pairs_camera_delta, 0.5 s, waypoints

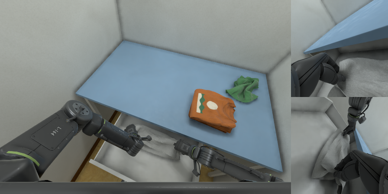R 185 295 730, 5 40 92, -85 -46 24, 0, tips 13 31 105, 18 42 106, 3 44 106, -10 38 102, -23 40 92. L -66 212 789, 8 41 91, 41 81 -41, 1, tips 12 -29 106, 14 -43 105, 4 -42 107, -11 -39 103, -23 -40 91. Base. Head 0 54. Camera 1499, 0 -58 -82

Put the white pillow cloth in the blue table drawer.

R: position x=+4 y=+0 z=+20 rotation rx=-0.3 ry=+0.0 rz=+0.0 thumb thumb_x=+1 thumb_y=+18 thumb_z=-7 index index_x=-2 index_y=-10 index_z=-4 middle middle_x=+0 middle_y=-4 middle_z=-2 ring ring_x=+0 ring_y=+0 ring_z=+0 little little_x=+0 little_y=+0 little_z=+0 | L: position x=+4 y=+1 z=+20 rotation rx=-0.4 ry=-0.4 rz=+0.0 grip=-1 thumb thumb_x=+2 thumb_y=-20 thumb_z=-7 index index_x=+2 index_y=+12 index_z=-5 middle middle_x=+1 middle_y=+6 middle_z=-3 ring ring_x=+0 ring_y=+1 ring_z=-1 little little_x=-1 little_y=-1 little_z=+1 | base forward=+0 left=+0 turn_left=+0.0
